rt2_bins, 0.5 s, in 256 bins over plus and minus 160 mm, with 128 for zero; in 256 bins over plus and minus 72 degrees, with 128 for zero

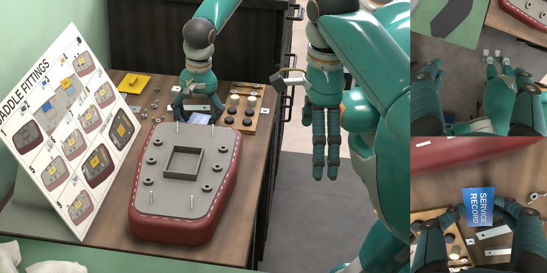R 462 -252 16, 1 0 -100, 93 -37 1, 49, tips 0 -33 145, 12 34 146, -12 34 146. L 301 250 291, 0 0 -100, 0 -100 0, 126, tips 0 75 145, 12 -74 147, -12 -74 147. Base. Camera 543 1144 912, -6 -83 -56, -100 6 1

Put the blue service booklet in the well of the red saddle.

0 131 147 182 128 128 129 186 128 128 128 128 128 128 128 128 128 128 128 128 128 128 128 0 128 128 128 128 128 128 128 128 128 128 128 128
